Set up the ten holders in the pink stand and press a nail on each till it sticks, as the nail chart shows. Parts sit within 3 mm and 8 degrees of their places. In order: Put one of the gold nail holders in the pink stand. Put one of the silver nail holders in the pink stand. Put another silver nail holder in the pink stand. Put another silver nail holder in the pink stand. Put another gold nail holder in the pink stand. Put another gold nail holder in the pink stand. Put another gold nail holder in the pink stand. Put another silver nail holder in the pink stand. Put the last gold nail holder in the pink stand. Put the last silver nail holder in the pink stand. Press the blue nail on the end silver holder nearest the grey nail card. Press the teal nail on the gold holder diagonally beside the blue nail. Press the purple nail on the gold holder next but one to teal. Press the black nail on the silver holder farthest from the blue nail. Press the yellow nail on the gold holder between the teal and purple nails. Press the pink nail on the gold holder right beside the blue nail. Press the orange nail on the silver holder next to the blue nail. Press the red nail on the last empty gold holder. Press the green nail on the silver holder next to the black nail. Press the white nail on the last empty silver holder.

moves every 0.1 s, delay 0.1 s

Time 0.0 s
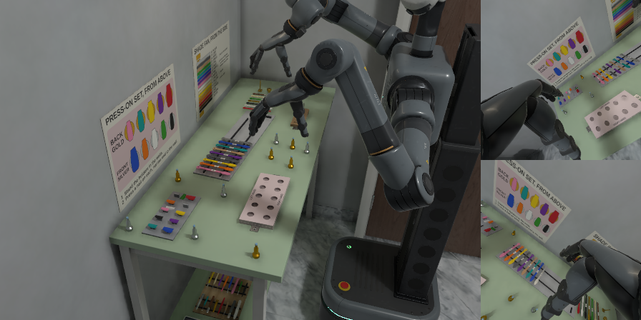C533 R523623570499600500404499529096t517487622i529606624m506607625r482607621e583590645 L522622472500600500596500470096t517513622i529394623m506393625r482393621e594645441

hold
B500500502
B500500507
B500500515
B500500524
L501500498 B500500531
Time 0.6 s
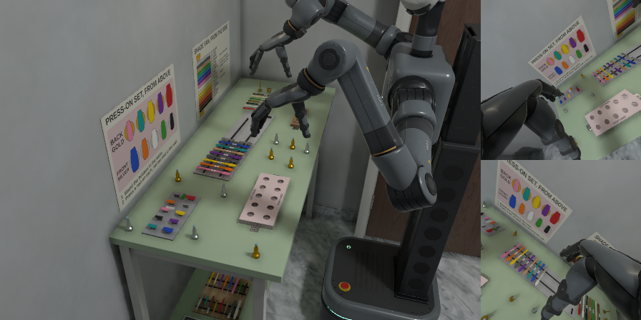C533 R522623568499600500404499527096t517487622i529606624m506607625r482607621e581590643 L524622470500600500596500472096t517513622i529394623m506393625r482393621e597645440

B500500537
R500500499 B500500543
B500500549
B500500555
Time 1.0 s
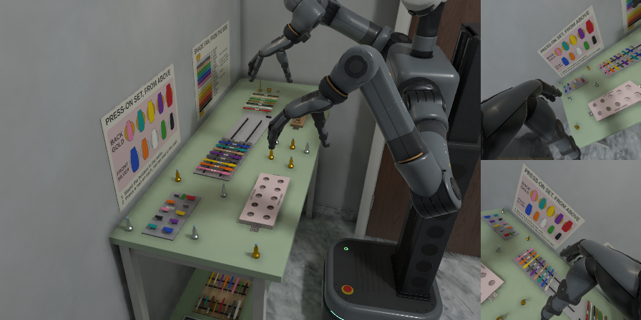C533 R522623554499600500401499516096t517487622i529606624m506607625r482607621e572590636 L534622456500600500599500483096t517513622i529394623m506393625r482393621e610645435

R501499499 B500500560
L501500499 B500500565
R501500499 B500500570
B500500574
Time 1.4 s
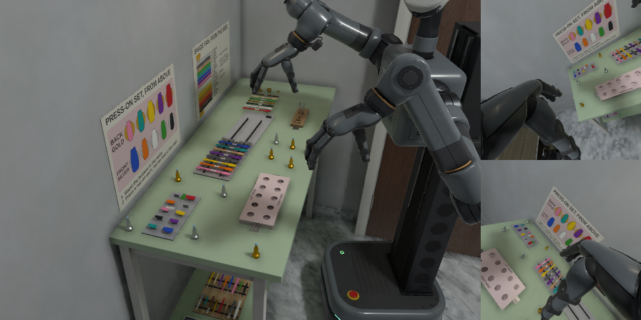C533 R524622531499600500400499498096t517487622i529606624m506607625r482607621e559590620 L554622437500600500600500501096t517513622i529394623m506393625r482393621e632645430

B500500577
B500500579
B500500582
B500500583
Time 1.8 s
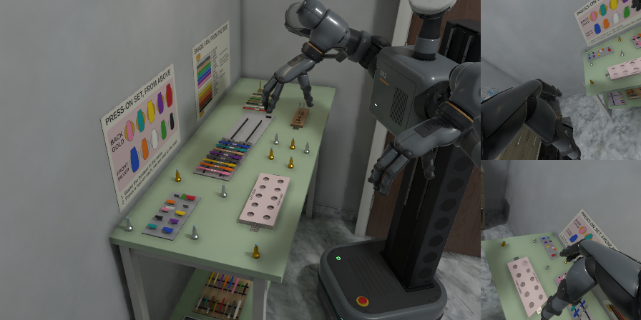C533 R533623503500600500403499475096t517487622i529606624m506607625r482607621e547590598 L584622419500600500597500524096t517513622i529394623m506393625r482393621e661645430

B500500584
B500500584
L501499501 B500500584
B500500582
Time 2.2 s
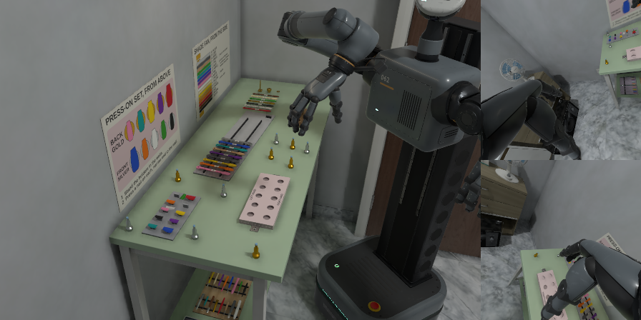C533 R550623476500600500412499452096t517487622i529606624m506607625r482607621e540590571 L620622407500600500588500547096t517513622i529394623m506393625r482393621e693645438

B500500580
B500500578
B500500575
B500500571
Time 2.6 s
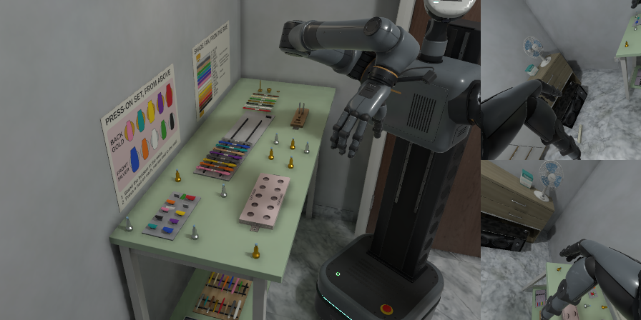C533 R573623455500600499427499432096t517487622i529606624m506607625r482607621e539590545 L658622405500600500574500567096t517513622i529394623m506393625r482393621e720645452

B500500566
L499500500 B500500561
B500500555
B500500550
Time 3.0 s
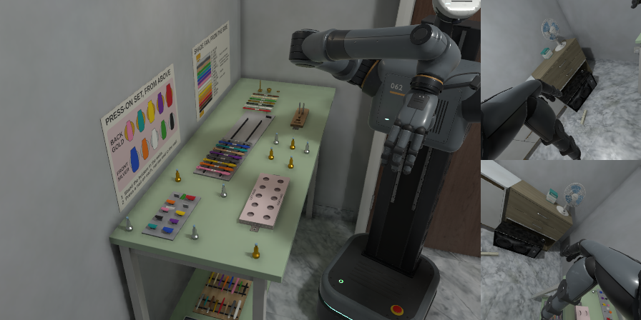C533 R595623442500600499442499419096t517487622i529606624m506607625r482607621e544590523 L688622410500600500559501581096t517513622i529394623m506393625r482393621e740645469

B500500544
B500500537
R499500501 L499499500 B500500530
R498500501 L498499500 B500500523
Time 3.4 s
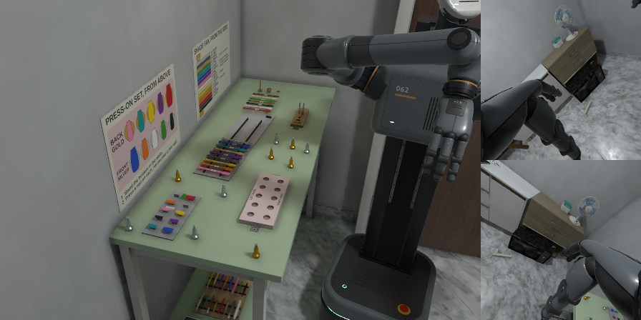C533 R611623436500600499454499411096t517487622i529606624m506607625r482607621e549590509 L708622417500600500547501588096t517513622i529394623m506393625r482393621e751645482

B500500516
R498499500 L498500500 B500500508
B502500502
R499500500 B511500500
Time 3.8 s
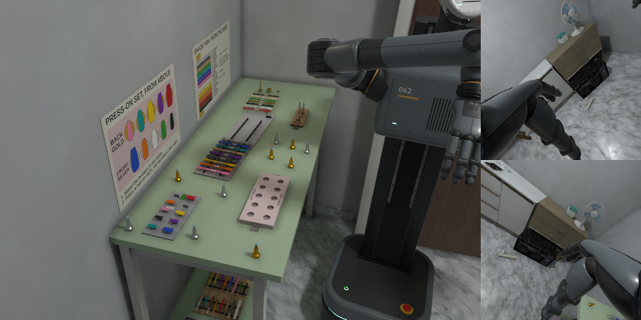C533 R617623434500600499459499409096t517487622i529606624m506607625r482607621e552590504 L715622420500600500542501591096t517513622i529394623m506393625r482393621e755645488

B524500499
B536500499
B546500499
B554500500
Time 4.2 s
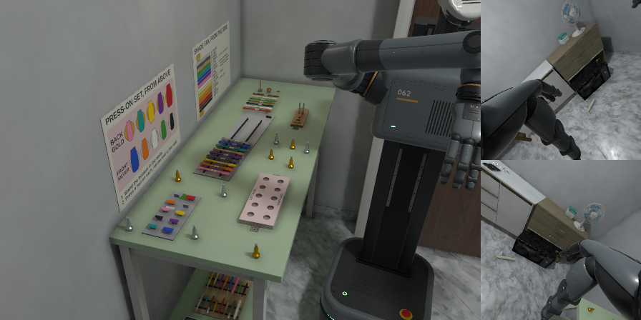C533 R614622427500600499459499409096t517487622i529606624m506607625r482607621e548590495 L711621413500600499542501591096t517513622i529394623m506393625r482393621e751645479

B560500500
B562500501
B561500501
B558500500
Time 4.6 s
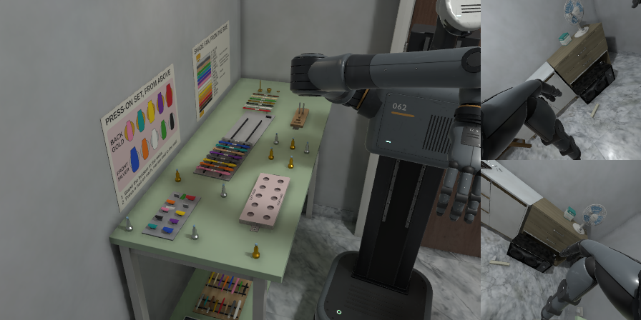C533 R602623403500600499459499409096t517487622i529606624m506607625r482607621e537590472 L700621389500600500542501591096t517513622i529394623m506393625r482393621e740645456

B552500500
B542500500
B531500500
B519500500
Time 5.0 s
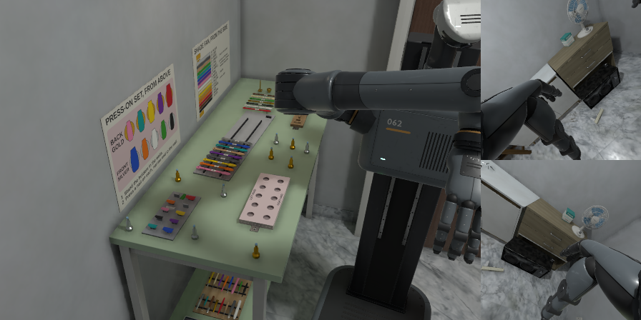C533 R593623381500600500459500409096t517487622i529606623m506607625r482607621e528590452 L690622367500600500542500591096t517513622i529394623m506393625r482393621e731645436

hold
B500500496
B499500489
B500500481
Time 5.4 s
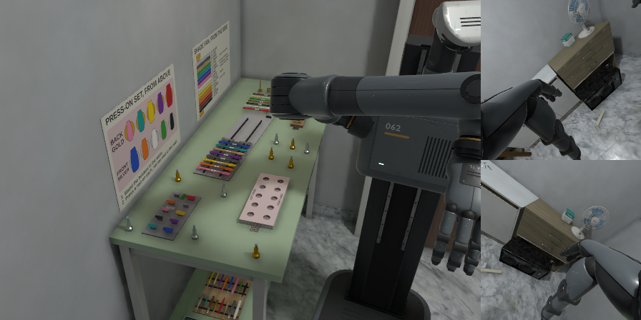C533 R591623377500600500458500409096t517487622i529606623m506607625r482607621e525590448 L688622363500600500542500591096t517513622i529394623m506393625r482393621e728645431

B500500474
B500500468
L499500500 B500500463
R500499502 L499499501 B500500457
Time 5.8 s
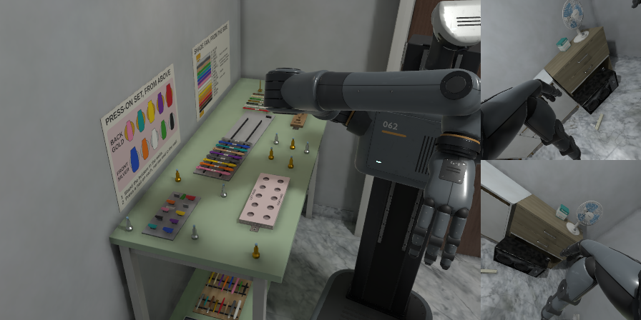C533 R582623380500600499452500412096t517487622i529606623m506607625r482607621e522590455 L678622359500600500549500587096t517513622i529394623m506393625r482393621e723645423

B500500451
R498500500 B500500446
R498500500 B500500441
B500500437
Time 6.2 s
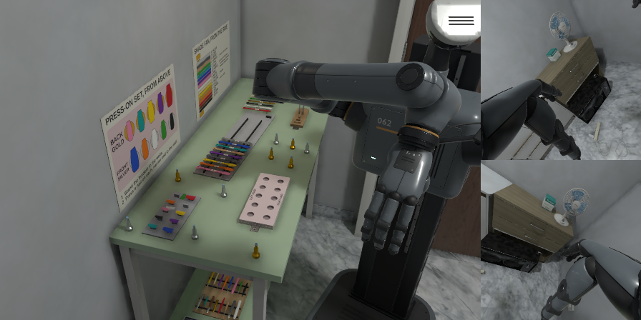C533 R565623387500600499440499420096t517487622i529606623m506607625r482607621e516590470 L657622352500600500561501579096t517513622i529394623m506393625r482393621e711645409

B500500432
B500500428
B500500425
R499500501 L499500500 B500500422
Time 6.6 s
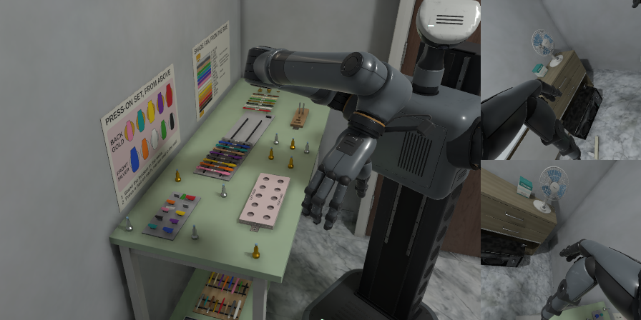C533 R543622401500600499425499434096t517487622i529606623m506607625r482607621e512590492 L627622348500600500576500565096t517513622i529394623m506393625r482393621e691645393

B500500419
B500500417
B500500416
L500499501 B500500415
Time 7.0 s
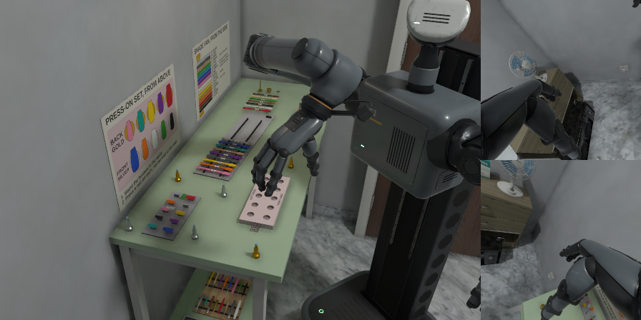C533 R522623423500600500411499454096t517487622i529606623m506607625r482607621e514590519 L590622351500600500589500545096t517513622i529394623m506393625r482393621e663645380

B500500415
L500500501 B500500415
B500500417
B500500418
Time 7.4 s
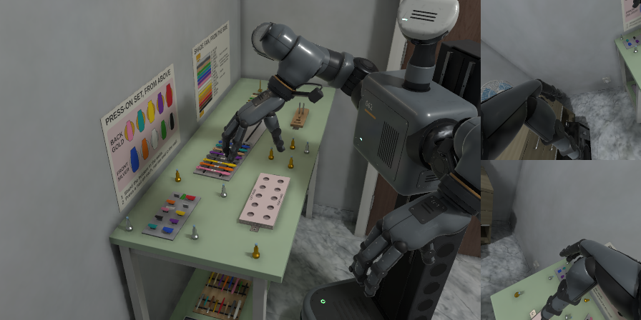C533 R505623451500600500402499478096t517487622i529606623m506607625r482607621e522590546 L553622365500600500598500521096t517513622i529394623m506393625r482393621e631645373

B500500420
B500500422
B500500425
B500500429
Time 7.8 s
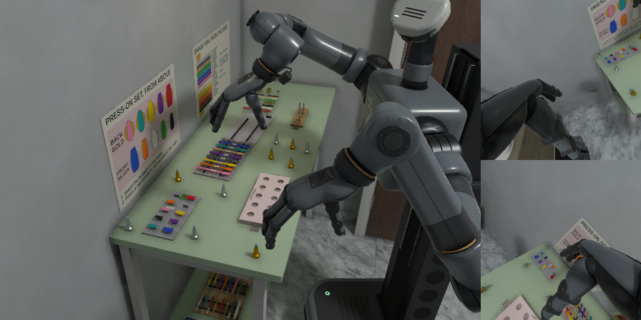C533 R497623481499600500400499503096t517487622i529606623m506607625r482607621e536590568 L522622386500600500600500497096t517513622i529394623m506393625r482393621e600645375

B500500433
B500500437
L501500499 B500500442
B500500448
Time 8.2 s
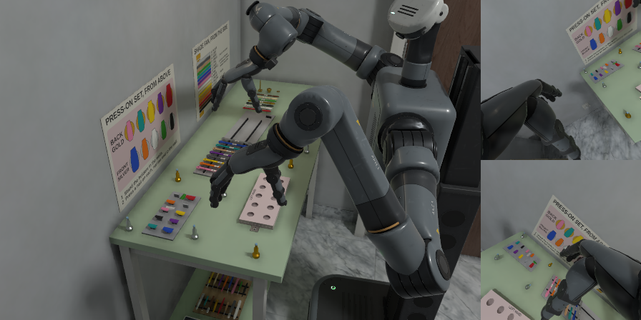C533 R496623507499600500403499523096t517487622i529606623m506607625r482607621e552590585 L501622409500600500597500476096t517513622i529394623m506393625r482393621e575645382

R500500499 B500500454
B500500459
B500500465
L501499499 B500500471
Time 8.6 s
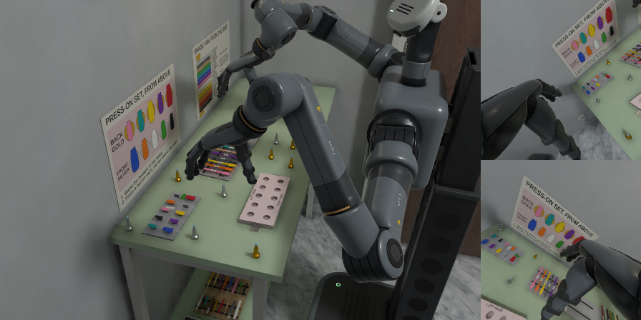C533 R498623525499600500407499537096t517487622i529606623m506607625r482607621e565590594 L489622427500600500593500462096t517513622i529394623m506393625r482393621e558645390

B500500477
B500500484
R500500498 L500500499 B500500491
hold
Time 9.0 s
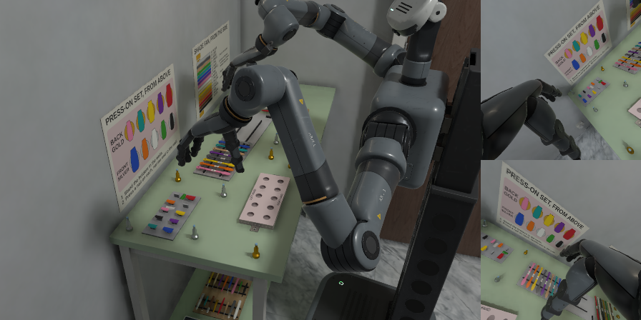C533 R501623534499600500410499544096t517487622i529606623m506607625r482607621e572590598 L484621437500600500590500455096t517513622i529394623m506393625r482393621e550645395

hold
hold
L501500500
hold
